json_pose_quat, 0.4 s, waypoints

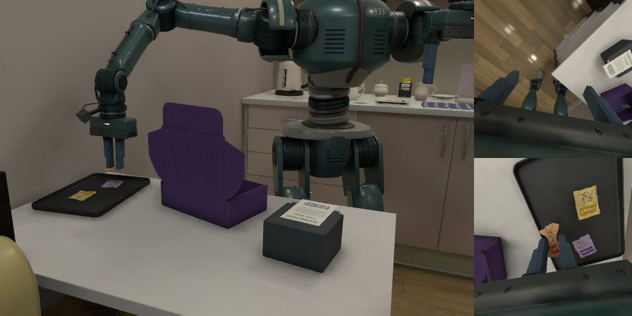R 191 -655 92, 2 -2 -100, -48 -87 1, 19. L 498 45 331, 0 0 -100, 0 -100 0, 110. Base. Camera 1220 -486 377, -96 14 -26, 14 99 1
{"right": {"position": [0.191, -0.655, 0.092], "rotation": [0.007, 0.968, -0.250, 0.011], "gripper": 0.019}, "left": {"position": [0.498, 0.045, 0.331], "rotation": [0.000, -1.000, 0.000, 0.000], "gripper": 0.110}, "base": [0.000, 0.000, 0.000]}

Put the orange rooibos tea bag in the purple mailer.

{"right": {"position": [0.176, -0.611, 0.136], "rotation": [0.015, 0.959, -0.281, 0.033], "gripper": 0.017}, "left": {"position": [0.498, 0.046, 0.331]}}
